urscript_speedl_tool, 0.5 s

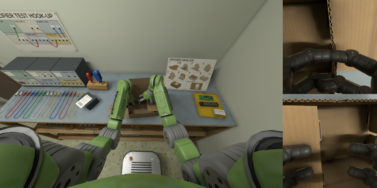R 32 675 394, -24 97 -3, -96 -25 -9, 47, tips 18 -31 130, 18 32 131, -18 32 131, -18 -32 130. L -104 714 397, 0 100 1, -100 0 -2, 0, tips 19 4 130, 18 -5 131, -18 0 129, -18 -9 115. Base. Camera 779, 0 81 58, 100 0 0

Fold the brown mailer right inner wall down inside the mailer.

speedl(in_tool([0.000, -0.115, -0.157, -0.08, 0.00, 0.00]), a=5) # right
rq_move(159) # right
set_thumb([0.000, 0.000, 0.000]) # right
set_index([0.000, 0.000, 0.000]) # right
set_middle([0.000, 0.000, 0.000]) # right
set_ring([0.000, -0.001, 0.002]) # right
speedl(in_tool([0.000, 0.000, 0.000, 0.00, 0.00, 0.00]), a=5) # left
rq_move(255) # left
set_thumb([0.000, 0.000, 0.000]) # left
set_index([0.000, 0.000, 0.000]) # left
set_middle([0.000, 0.000, 0.000]) # left
set_ring([0.000, 0.000, 0.000]) # left
set_base([0.000, 0.000, 0.000])
